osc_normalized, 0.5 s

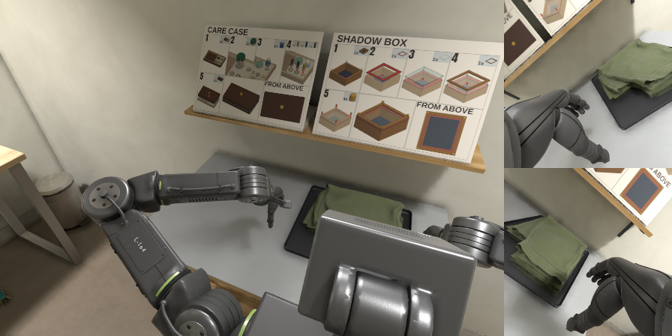R 442 -140 201, 1 7 -100, 100 -4 0, 71, tips 13 -3 104, 18 81 105, 3 80 105, -11 81 102, -23 82 89. L 431 230 201, 0 -7 -100, -100 -6 0, 70, tips 13 2 105, 18 -81 106, 4 -80 106, -11 -81 103, -23 -81 89. Base. Camera -93 35 782, 71 36 -60, 42 -91 -3

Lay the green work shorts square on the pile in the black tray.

done
